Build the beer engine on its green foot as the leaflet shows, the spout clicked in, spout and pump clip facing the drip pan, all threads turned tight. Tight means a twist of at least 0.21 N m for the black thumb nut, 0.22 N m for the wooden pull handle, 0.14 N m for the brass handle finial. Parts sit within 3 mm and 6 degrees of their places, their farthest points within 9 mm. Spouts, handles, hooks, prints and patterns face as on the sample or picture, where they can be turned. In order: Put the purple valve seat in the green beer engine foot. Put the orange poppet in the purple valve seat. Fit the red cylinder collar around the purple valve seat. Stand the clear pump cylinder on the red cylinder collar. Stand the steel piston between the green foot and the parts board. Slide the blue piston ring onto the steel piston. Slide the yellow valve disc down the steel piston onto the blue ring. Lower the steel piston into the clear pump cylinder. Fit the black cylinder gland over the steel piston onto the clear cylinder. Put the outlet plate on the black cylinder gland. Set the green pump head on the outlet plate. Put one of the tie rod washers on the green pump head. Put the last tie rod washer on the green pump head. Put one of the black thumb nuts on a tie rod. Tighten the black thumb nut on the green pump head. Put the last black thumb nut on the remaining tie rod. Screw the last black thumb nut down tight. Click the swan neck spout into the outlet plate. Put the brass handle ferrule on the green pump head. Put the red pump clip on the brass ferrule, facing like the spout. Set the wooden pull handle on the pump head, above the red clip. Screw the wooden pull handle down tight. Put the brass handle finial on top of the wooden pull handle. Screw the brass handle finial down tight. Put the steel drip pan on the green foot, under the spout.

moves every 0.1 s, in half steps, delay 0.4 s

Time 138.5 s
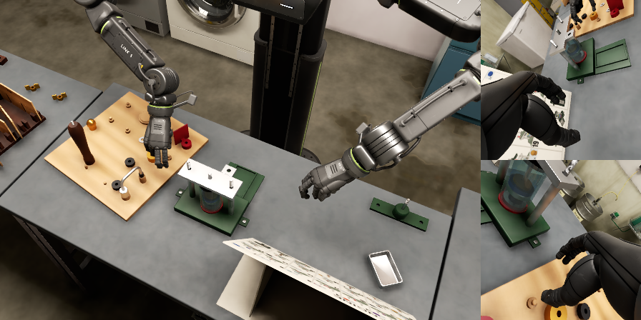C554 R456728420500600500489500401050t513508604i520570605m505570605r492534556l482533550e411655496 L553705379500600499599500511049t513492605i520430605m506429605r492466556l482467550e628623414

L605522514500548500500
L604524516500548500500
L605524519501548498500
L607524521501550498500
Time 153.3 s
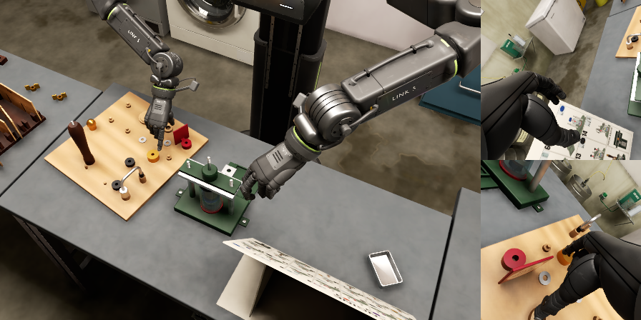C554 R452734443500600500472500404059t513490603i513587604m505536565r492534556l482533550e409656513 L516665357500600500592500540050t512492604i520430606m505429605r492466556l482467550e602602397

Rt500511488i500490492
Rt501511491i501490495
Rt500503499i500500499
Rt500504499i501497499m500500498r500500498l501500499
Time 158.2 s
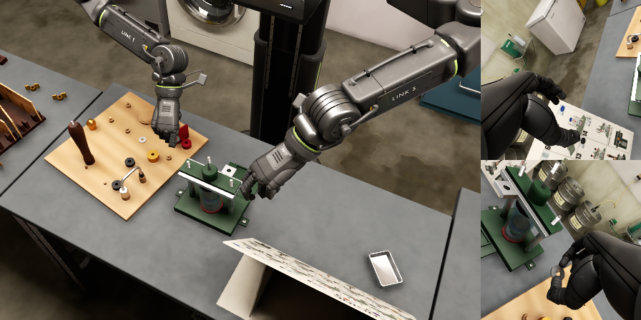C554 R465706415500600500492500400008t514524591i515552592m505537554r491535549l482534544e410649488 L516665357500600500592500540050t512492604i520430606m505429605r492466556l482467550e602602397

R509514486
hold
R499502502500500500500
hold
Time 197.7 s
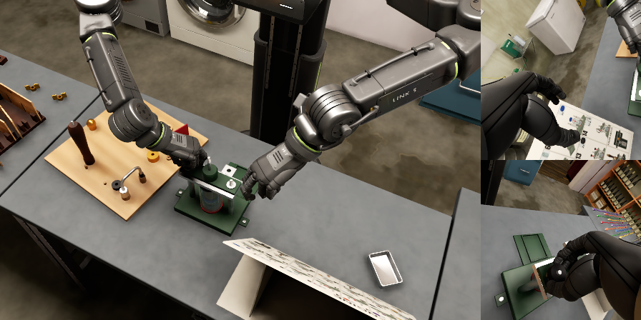C554 R474703397500600500599500515021t513523603i520557605m505557604r492533554l482533549e426636457 L516665357500600500592500540050t512492604i520430606m505429605r492466556l482467550e603603397

R499500502499620502500t501523491r500500498l500500498
R499498502498622499500r500500498e469416519
R500498500497604497500
R499498502497582497500r500501498l500501498
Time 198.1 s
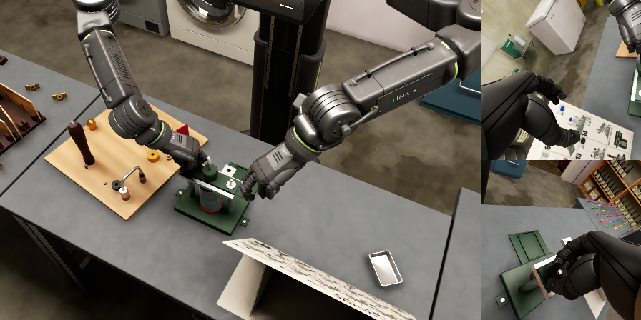C554 R473703397499600500600501497019t514525604i520556604m505557604r492533552l483533547e424636459 L516665357500600500592500540050t512492604i520430606m505429605r492466556l482467550e603603397

R499500502499566496500e507452490
R499500502501560498500
R498498499500550500500
R496498499497534501500t505523491r500501499l500501499
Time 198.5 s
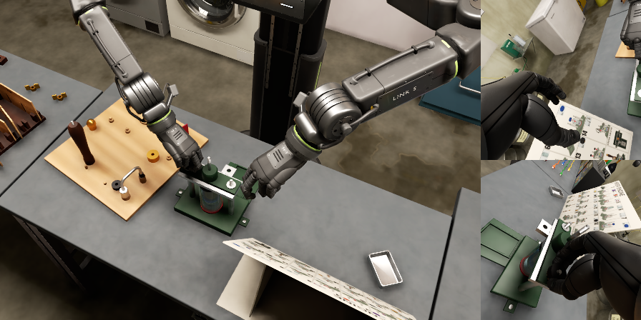C554 R474703398499600500576501435019t513525604i521555605m506557604r492533550l482533545e418624463 L516665357500600500592500540050t512492604i520430606m505429605r492466556l482467550e603603397

hold
hold
hold
Rt506523490r499501499
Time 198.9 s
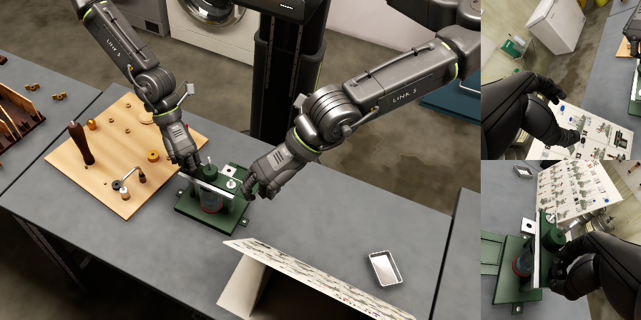C554 R474703398500600501551501414018t510525603i521555604m506557605r492534548l482534543e417620464 L516665357500600500592500540050t512492604i520430606m505429605r492466556l482467550e603604397

R496500499500508500500t507528487i497488496m499486494
R497500501502544501500t508534482i497484494m499482492
R496498499502582501500t507535481
R496498499497576501500t507537480i497480493m498479491
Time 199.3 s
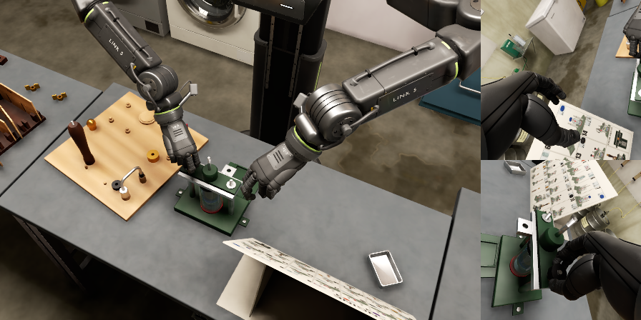C554 R474703398500600500547500412019t511525604i521555605m506557605r492535547l482535543e417623465 L516665357500600500592500540050t512492604i520430606m505429605r492466556l482467550e603604397

R496498499496548501500
R494498498497518501500
Rt509538479
hold
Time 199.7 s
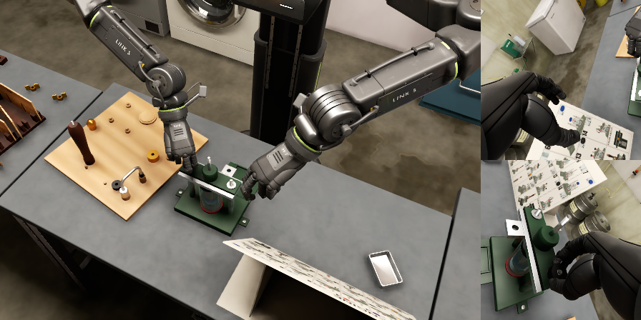C554 R474703398501600501516501401017t512525603i521554605m505557605r491536547l482535543e416631466 L516665357500600500592500540050t512492604i520430606m505429605r492466556l482467550e603604397

Rt508537479i495481491m504485492
R498500499499524502500t507534483i495483493m504487494
R498500499502568501500t506532484i495484493m503488494e527526475
R500500500502606501500t505531486m500488495e547520450
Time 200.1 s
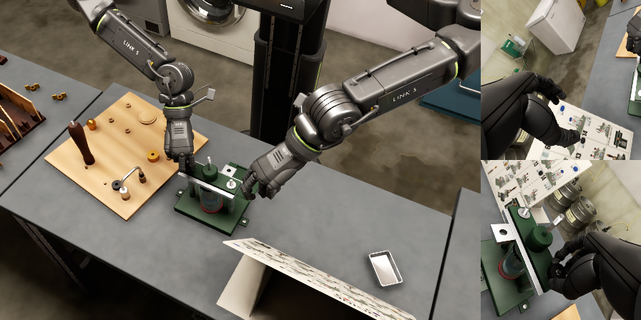C554 R474703398500600500509500400015t512525604i522554605m501553604r491536547l482535543e417632466 L516665357500600500592500540050t512492604i520430606m505429605r492466556l482467550e603604397

R500500500502628501500t507530487i494485494e572486420
R497500501499612502500t509529487e575450415
R496498501499570504500
R493498502499532504500t513528488i496487495m501486494
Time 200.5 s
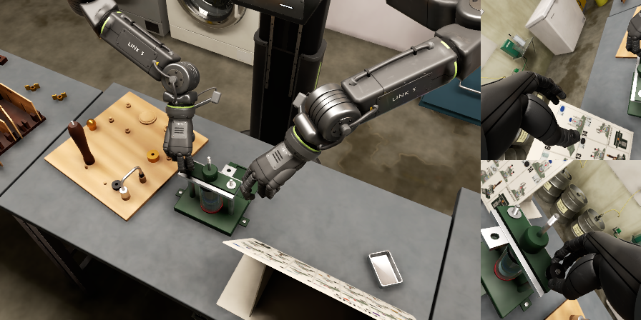C554 R474703398501600500487501401017t511525604i523554605m505555605r491536547l482535543e418634465 L516665357500600500592500540050t512492604i520430606m505429605r492466556l482467550e603603397

hold
hold
Rt516528487m500487494
Rt513522492i497490497m500490496
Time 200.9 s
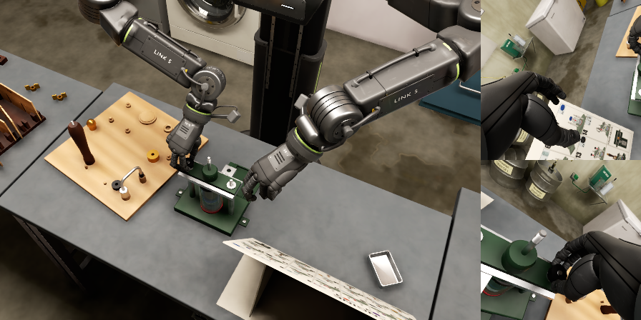C554 R475703397500600500436500423017t506525603i521553605m504556605r491536547l482535543e429630453 L517666356500600500592500540050t512492604i520430606m505429605r492466556l482467550e603603397

Rt504508498i499497499m500496499
Rt499500500i500500499m500501500
Rt499499500i500501500m500501500
Rt500499500i499502500m500502500
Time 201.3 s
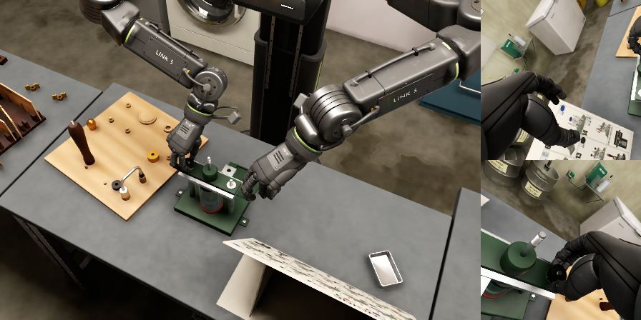C554 R474703397500600500435500424017t508525604i521554605m504556605r491536547l482535543e430629452 L516665357500600500592500540050t512492604i520430606m505429605r492466556l482467550e603603397

Rt500499499i499502500m500503500
Rt501494499i499505500m500506500r500499501l500500501
Rt504491500i500508500m501508500r500498503l501498502
Rt505493501i500506500m501505500r500499505l500499503
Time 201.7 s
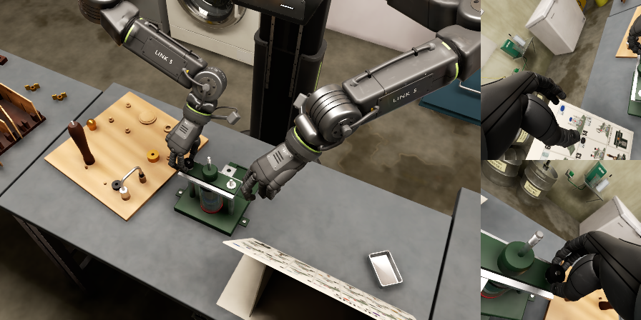C554 R474703397500600500434500425022t507522604i521556605m504557605r491536547l482535543e430629452 L516665357500600500592500540050t512492604i520430606m505429605r492466556l482467550e603603397

Rt504497501i499503500m501501500
R499498504r500500502l500499505e501492498
R491486508t501501500r500500502l501499504e499472497
R481474513500498500500t501500500i500501500m500501500e488452505
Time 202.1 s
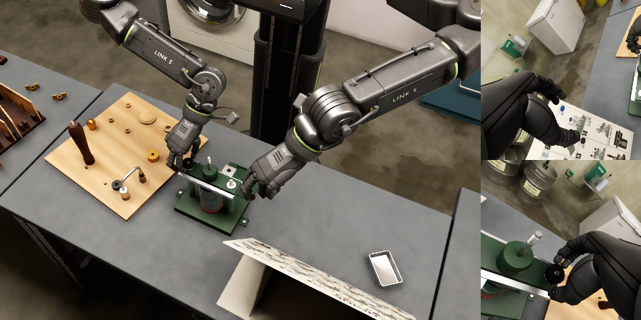C554 R474703397500600500434500425037t510514604i521563605m505565605r491534550l482533545e430629452 L516665357500600500592500540050t512492604i520430606m505429605r492466556l482467550e603603397

R458480526500496500500r500500502e476440515
R433498539500494500500r500500502l500500501e458452533
R411520549500492500500e443474553
R399534552500490500500e432502569
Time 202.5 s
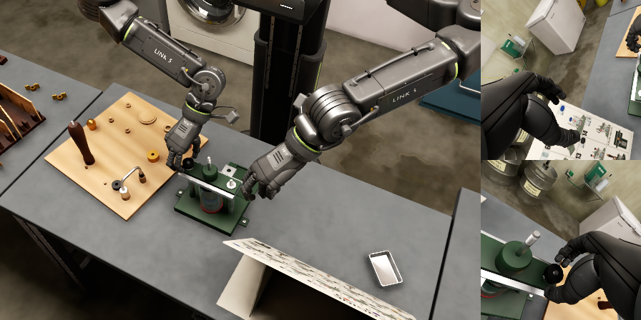C554 R473702398500600500434500425037t512514604i520564605m505564605r491534553l482532549e430627452 L516665357500600500592500540050t512492604i520430606m505429605r492466556l482467550e603604397

R394542550500490500500r500500501e430516581 Le496500499
R393546546500488500500e434530588
R389546538500486500500e436544601
R388550527500484500500e447554601
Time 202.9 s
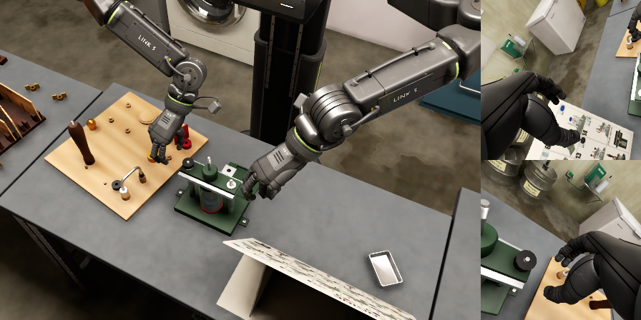C554 R459703405500600500438499422038t513514604i520565605m505565605r491534555l482532550e421619460 L516665357500600500592500540050t512492604i520430606m505429605r492466556l482467550e603603397

R392556510500484500500e464548579
R400566491500484500500
R418578474500484500500
R441584462499484502500
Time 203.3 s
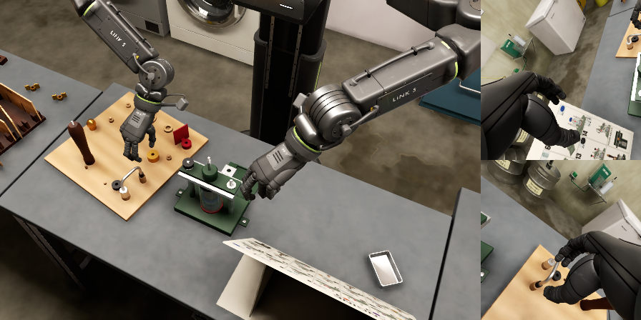C554 R443710411500600500443500418038t513514604i520565605m505565605r491534555l482532550e412623472 L516665357500600500592500540050t512492604i520430606m505429605r492466556l482467550e603603397

R463576465499488502500
R481558473
R494534486
hold
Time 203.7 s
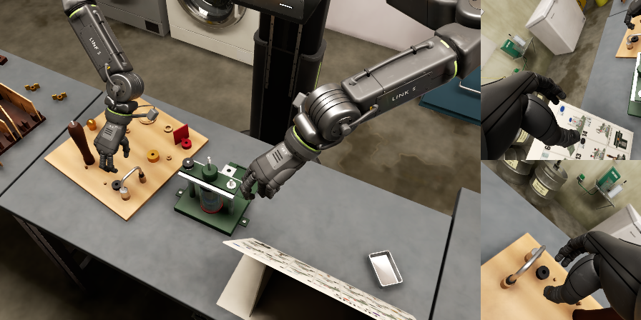C554 R426723409501600501452501413039t513514604i520565605m505565605r491534555l482532550e407631482 L516665357500600500592500540050t512492604i520430606m505429605r492466556l482467550e603603397

hold
R502500501
hold
hold
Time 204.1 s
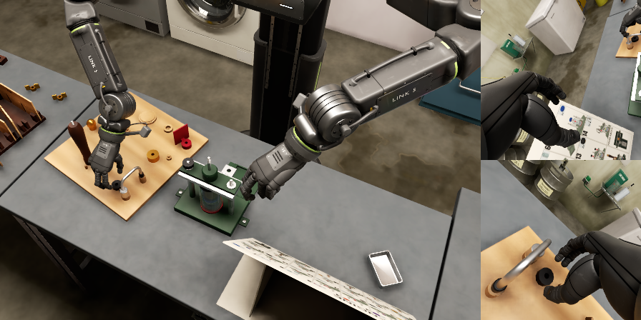C554 R422732404500600501455500411039t513514604i520565605m505565605r491534555l482532550e411638478 L516665357500600500592500540050t512492604i520430606m505429605r492466556l482467550e603603397

hold
hold
R504498501
hold
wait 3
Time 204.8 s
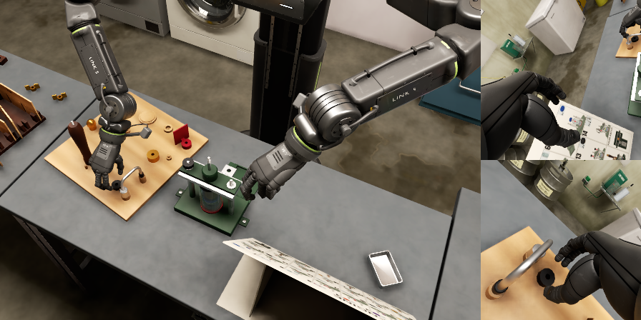C554 R423733404500600500455500411039t513514604i520565605m505565605r491534555l482532550e411639478 L516665357500600500592500540050t512492604i520430606m505429605r492466556l482467550e603603397

R501514503
R501530503500498500500e512518489
R501536503e514524488
R499530502e512520489
R501518503e508514494
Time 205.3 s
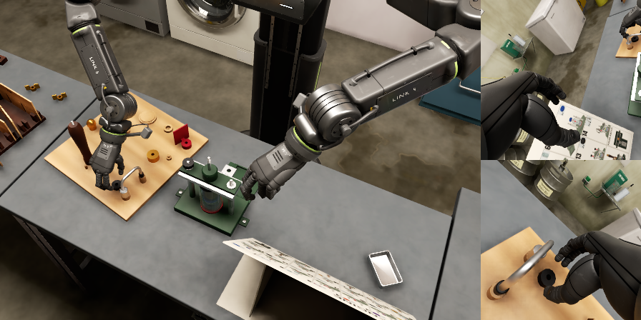C554 R423733404500600500455500411039t513514604i520565605m505565605r491534555l482532550e411639477 L516665357500600500592500540050t512492604i520430606m505429605r492466556l482467550e603603397

Re504504495
hold
Rt500503500i500498500m500498500
R499498502t500505500i500496500m500495500
